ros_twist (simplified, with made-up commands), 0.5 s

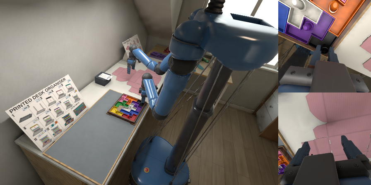R 551 -352 139, 0 0 -100, 0 -100 0, 94. L 301 -81 66, 0 0 -100, 34 -94 0, 24. Base. Camera 51 830 869, 24 -75 -61, -91 -39 12

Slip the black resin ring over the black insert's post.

right_twist: {linear: {x: 0.000, y: 0.000, z: 0.000}, angular: {x: 0.00, y: 0.00, z: 0.00}}
right_gripper: {position: 0.094}
left_twist: {linear: {x: 0.000, y: 0.000, z: -0.020}, angular: {x: 0.00, y: 0.00, z: 0.00}}
left_gripper: {position: 0.039}
cmd_vel: {linear: {x: 0.000, y: 0.000}, angular: {z: 0.000}}
